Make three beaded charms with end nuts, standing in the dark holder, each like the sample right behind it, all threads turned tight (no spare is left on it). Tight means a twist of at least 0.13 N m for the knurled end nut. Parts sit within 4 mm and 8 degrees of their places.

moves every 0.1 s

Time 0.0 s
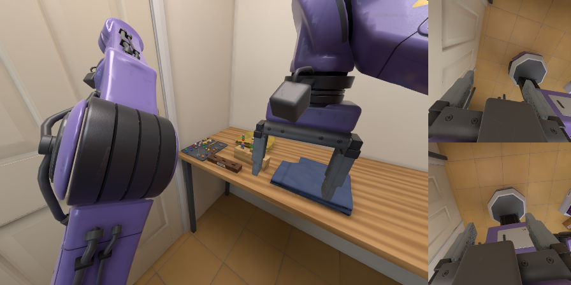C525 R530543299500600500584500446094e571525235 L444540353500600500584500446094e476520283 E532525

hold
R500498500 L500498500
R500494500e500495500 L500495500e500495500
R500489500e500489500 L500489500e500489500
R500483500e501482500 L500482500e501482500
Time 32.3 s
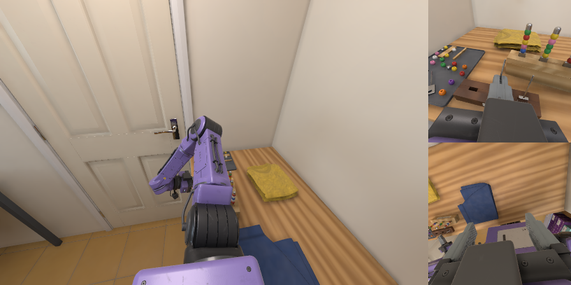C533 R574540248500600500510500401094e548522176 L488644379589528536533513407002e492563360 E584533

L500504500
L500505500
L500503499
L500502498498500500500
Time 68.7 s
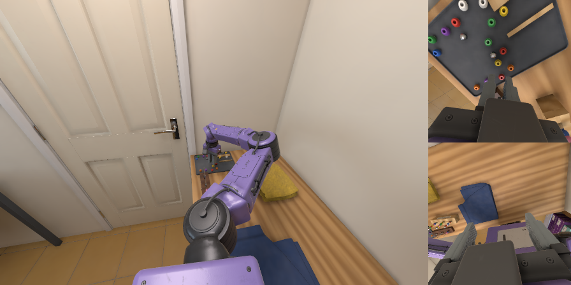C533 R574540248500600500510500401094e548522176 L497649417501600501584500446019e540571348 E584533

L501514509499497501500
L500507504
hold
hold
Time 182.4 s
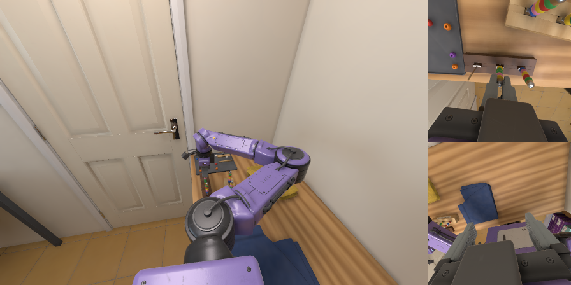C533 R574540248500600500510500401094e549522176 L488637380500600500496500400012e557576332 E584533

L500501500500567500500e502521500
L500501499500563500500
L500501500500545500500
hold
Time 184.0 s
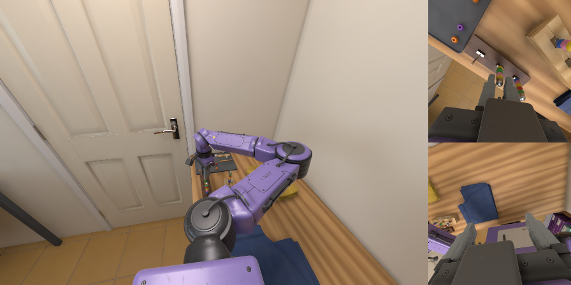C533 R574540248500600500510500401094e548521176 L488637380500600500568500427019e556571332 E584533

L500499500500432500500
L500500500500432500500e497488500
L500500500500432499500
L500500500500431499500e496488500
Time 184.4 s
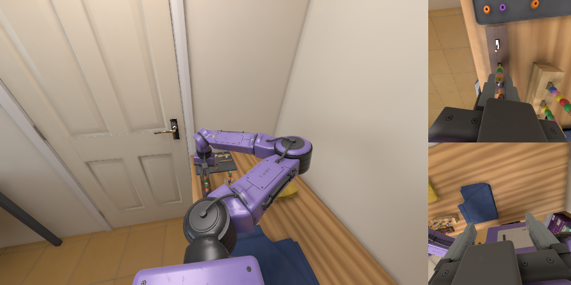C533 R574540248500600500510500401094e548522176 L488637380500600500600500501019e555566332 E584533

L500499500500431500500
L500499500499431500500e498491499
L500499500500431500500
L500500500500431500500e497492500
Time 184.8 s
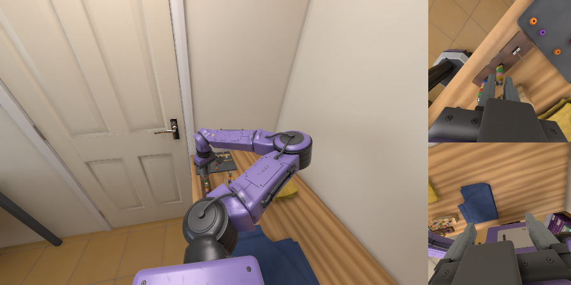C533 R574540248500600500510500401094e548522176 L488636380500600500566500575019e554562331 E584533

L500500500500432500500
L500500500500432500500e497493500
L500500500500432500500
L500500499500431500500e497493500
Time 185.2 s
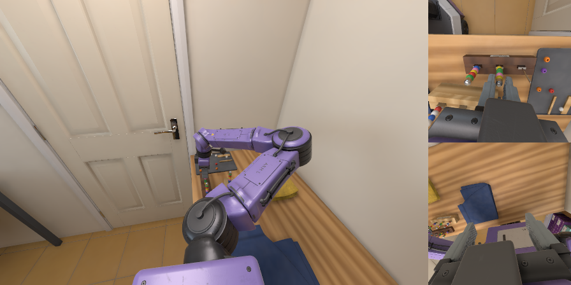C533 R574540248500600500510500401094e548522176 L488637380500600500490500599019e552558331 E584533

L500500500500431500500
L500500499500431500500e497493499
L500500500500431500500e498495499
L500499500500431500500
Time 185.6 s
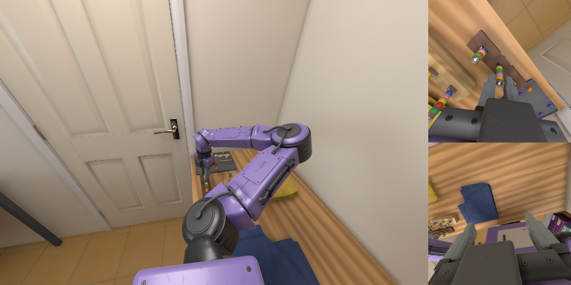C533 R574540248500600500510500401094e548522176 L488637380500600500419500559019e551556331 E584533

L500499500500432500500e498495499
L500500500500432500500
L500500500500435500495e500497499
L500500500500453500500
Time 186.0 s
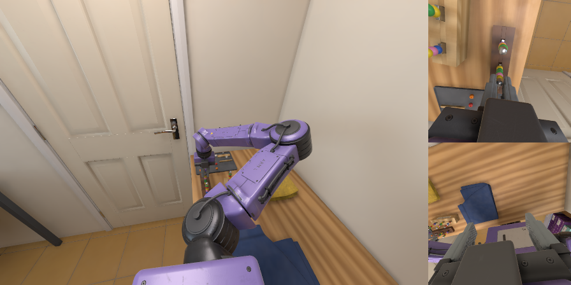C533 R574540248500600500510500401094e548522176 L488637380500600500402500482014e550553331 E584533

L500500500500478500493
L500500499500514500500
L500500499500543500500e502504500
L500500500500561500500
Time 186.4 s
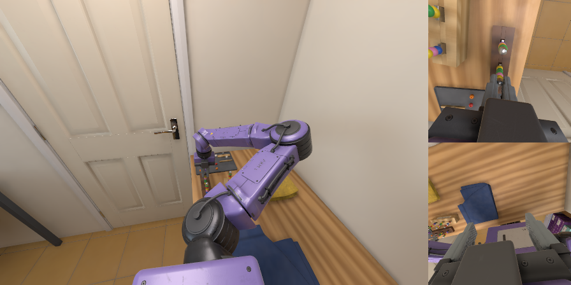C533 R574540248500600500510500401094e548522176 L488637380500600500400500501012e550553331 E584533

L500500500500567500500e504507500
L500500500500568500500
L500500500501568500500e504507500
L500500500501568500500
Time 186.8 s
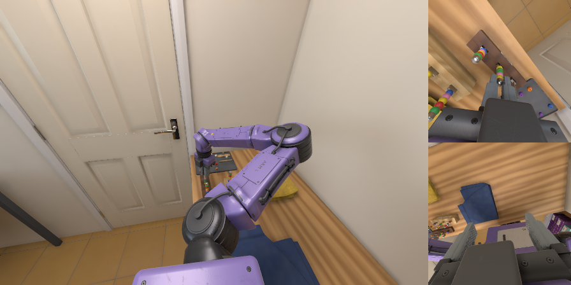C533 R574540248500600500510500401094e548522176 L488637380500600500433500574012e551555331 E584533

L500500500500568500500e503508501
L500500500500568500500
L500500500500568500500e504508500
L499500500500568500500e504510501
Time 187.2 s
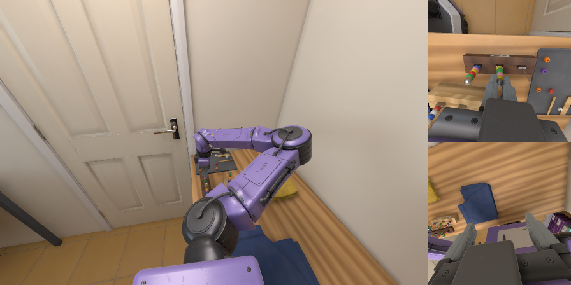C533 R574540248500600500510500401094e548522176 L488637380500600500509500600012e552558331 E584533

L499500500500567500500
L500500500500567500500e504511501
L500500500500568500500
L500500500500568500500e505512500
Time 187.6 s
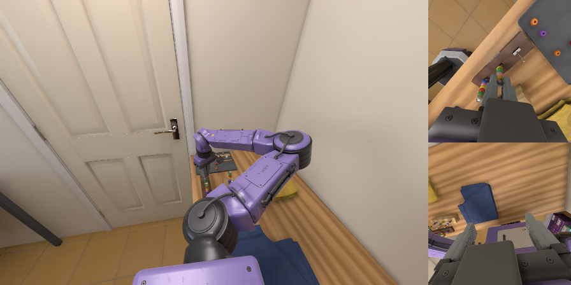C533 R574540248500600500510500401094e548522176 L488637380500600500579500561012e554561332 E584533

L500500500500568500500
L500500500500568500500e505514500
L500500499500568500500
L500500500500568500500e504514500
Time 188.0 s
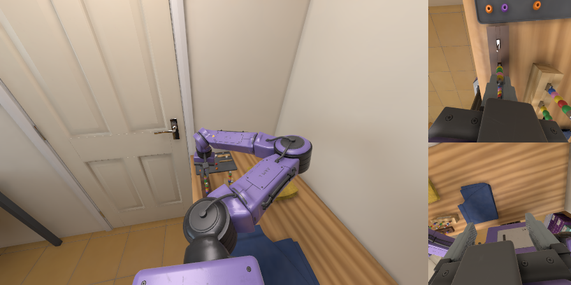C533 R574540248500600500510500401094e548522176 L488637380500600500599500484012e555565332 E584533

L500500500500568500500
L500500500500568500500e503515501
L500500500500568500500e503517501
L500500499500568500500
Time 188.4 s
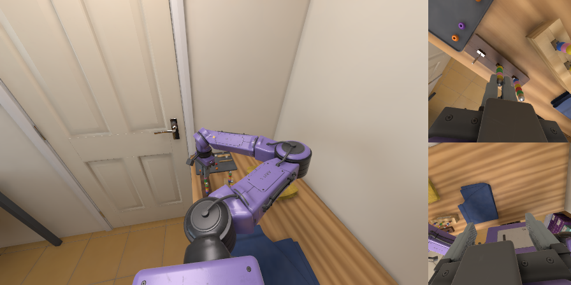C533 R574540248500600500510500401094e548522176 L488637380500600499555500416012e556570332 E584533

L500500499501568500500e503518500
L500500500501568500500
L499500500500568500500e502520501
L500500500500567500500
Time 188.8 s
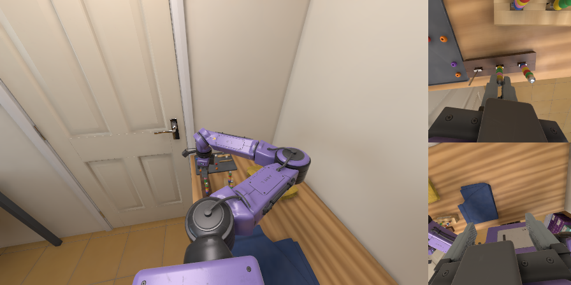C533 R574540248500600500510500401094e548521176 L488637380500600500476500403012e557576332 E584533

L500500500500564500500e502520500
L500500500500545500500
L500500500500523500500
hold
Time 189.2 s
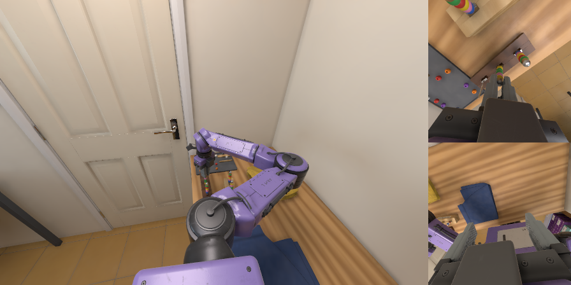C533 R574540248500600500510500401094e548522176 L488637380500600500432500426012e557581332 E584533

hold
hold
L500500499500482500510
L500500499500463500507e499488500
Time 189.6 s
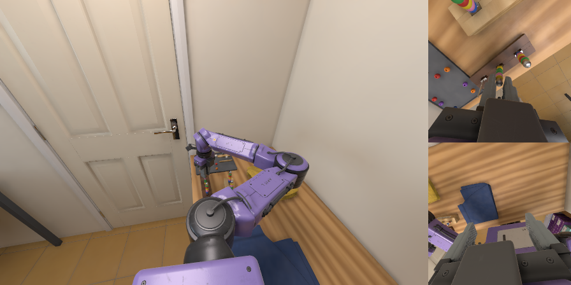C533 R574540248500600500510500401094e548522176 L488637380500600500440500420022e557581332 E584533

L500500500500445500500e499485500
L500500500500437500500
L500500500500433500500e499482499
L500500500500431500500
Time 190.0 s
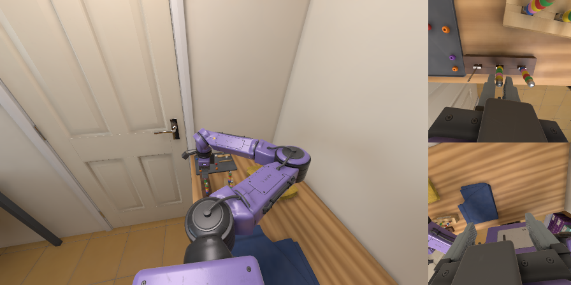C533 R574540248500600500510500401094e549522176 L488637380500600500512500401019e557575332 E584533

L500499500500431500500e498484499
L500499500500431500500
L499500500500432500500e497487500
L500500500500432500500
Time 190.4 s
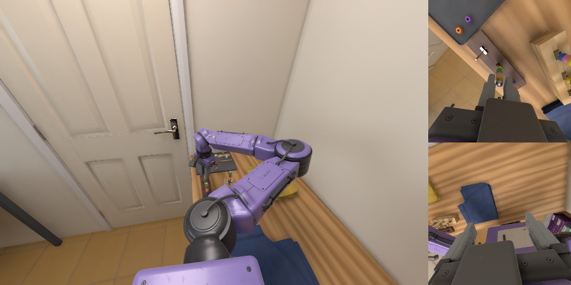C533 R574540248500600500510500401094e548522176 L488637380500600500582500442019e556569332 E584533

L500500500500431500500e497487499
L500500500500431500500e497488499
L500499499500431500500
L500499499500432499500e496489500
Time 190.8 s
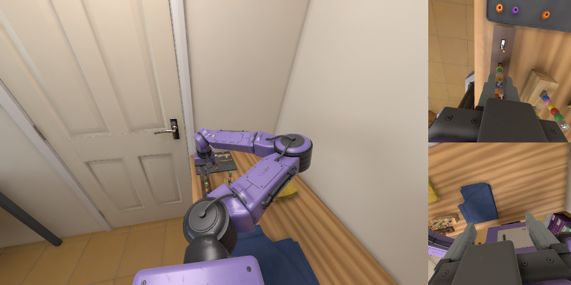C533 R574540248500600500510500401094e548522176 L488637380500600500598500522019e554564331 E584533

L500499500500432499500
L499500500499431500500e496491501
L500500500499431500500
L500500500500431500500e497493500
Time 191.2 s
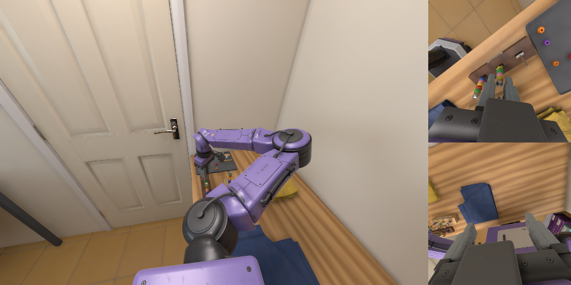C533 R574540248500600500510500401094e548522176 L488637380500600500549500587019e553560332 E584533

L500500500500432500500
L500500499500432500500e498494499
L500500500500431500500
L500500500500431500500e498494499
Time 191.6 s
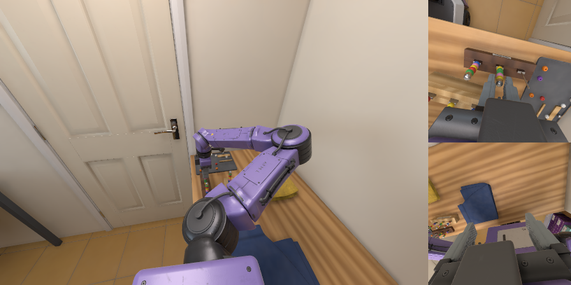C533 R574540248500600500510500401094e548522176 L488637380500600500469500595019e552557331 E584533

L500499500500431500500
L500500500500431500500e498496500
L500500500500432500500
L500500500500432500500e499497499
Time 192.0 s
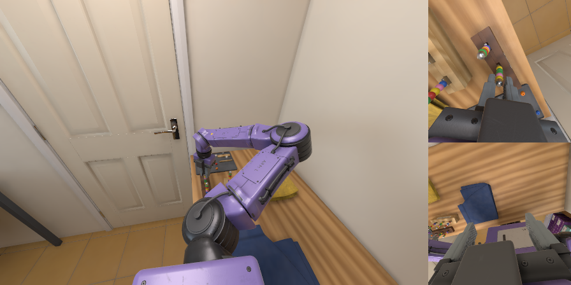C533 R574540248500600500510500401094e548522176 L488637380500600500409500541019e551555331 E584533

L500500500500432500500
L500499499500435500495e499497499
L500499499500453500500
L500500500500478500490
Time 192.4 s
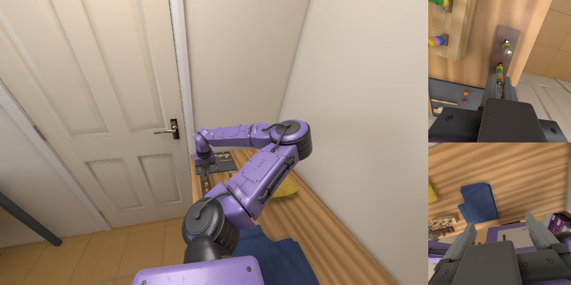C533 R574540248500600500510500401094e548522176 L488637380500600500404500473012e550553331 E584533

L500500500500514500500
L500500500500543500500e502504500
L500500500500561500500
L500500500500567500500e504507500
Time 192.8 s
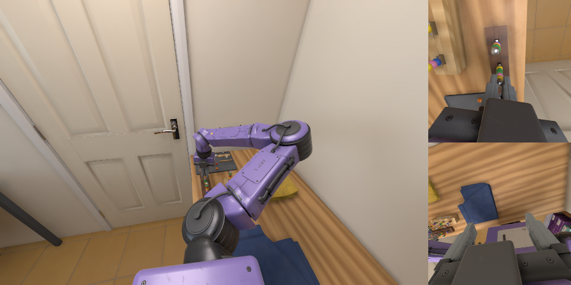C533 R574540248500600500510500401094e548521176 L488636380500600500402500521012e550554331 E584533

L500500500500568500500
L500500500500567500500e504507501
L500500500500567500500
L500500500500568500500e504508500
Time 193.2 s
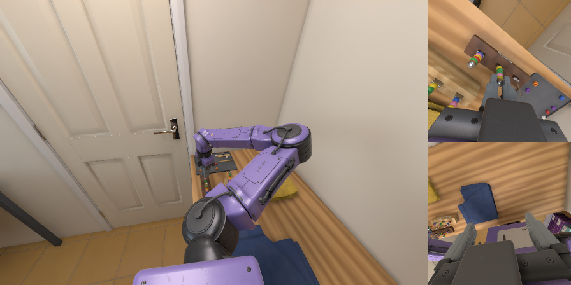C533 R574540248500600500510500401094e548522176 L488637380500600500449500586012e551556331 E584533

L500500500500568500500
L500500500500568500500e504509500
L500500500500568500500
L500500500500568500500e504510501
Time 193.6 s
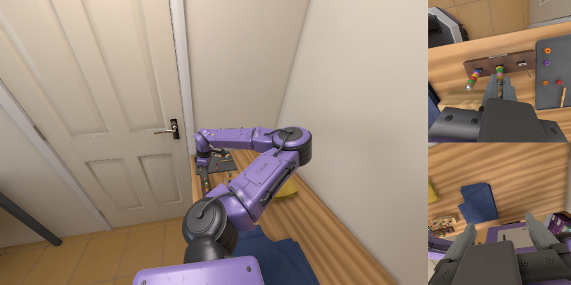C533 R574540248500600500510500401094e548522176 L488637380500600500529500596012e552558331 E584533

L500500500500568500500
L500500499500568500500e503511501
L500500499500568500500e503511501
L500500500500568500500e504513501
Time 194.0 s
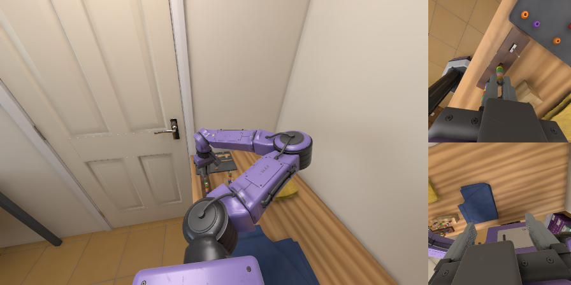C533 R574540248500600500510500401094e548522176 L488637380500600500590500544012e554562331 E584533

L500500500500568500500
L500500500500568500500e503512501
L500500500500568500500
L500500500500568500500e504516501
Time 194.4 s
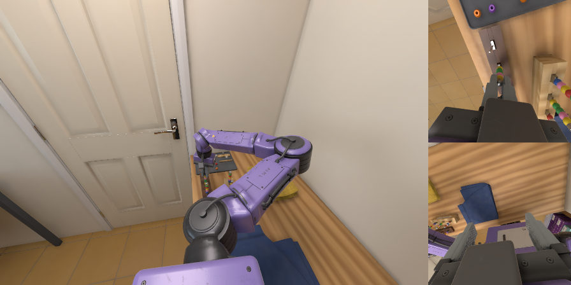C533 R574540248500600500510500401094e548522176 L488637380500600500593500464012e555565332 E584533

L500500500500568500500
L499500499500568500500e504518501
L500500499500567500500
L500500499500567500500e502518501
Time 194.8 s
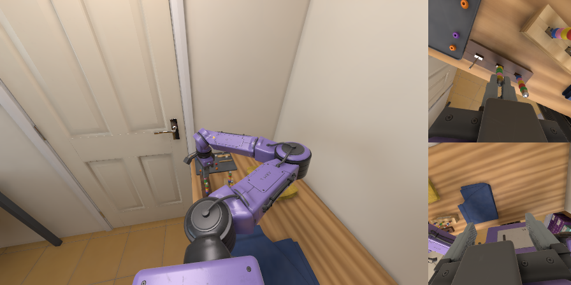C533 R574541248500600500510500401094e549522176 L488637380500600500537500407012e556571332 E584533

L500500500500568500500
L500500500500568500500e503520500
L500500500500568500500
L500500500501564500500e503519499
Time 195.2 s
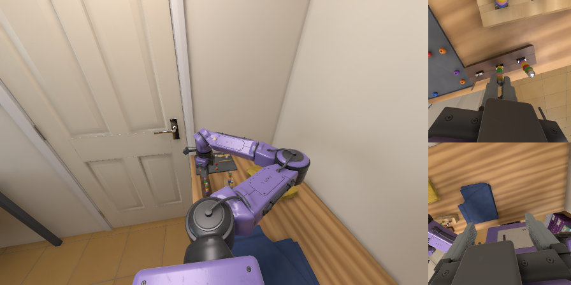C533 R574541248500600500510500401094e548522176 L488637380500600500457499410012e557578332 E584533

L500500500501545500500
L499500500500523500500
L500500500500507500500
hold
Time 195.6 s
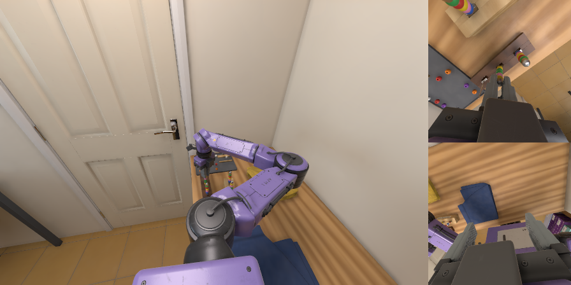C533 R574541248500600500510500401094e549522176 L488637380500600500432500427012e557581332 E584533

hold
L500500500500482500510
L500500500500462500507e499489500
L500500500500445500500
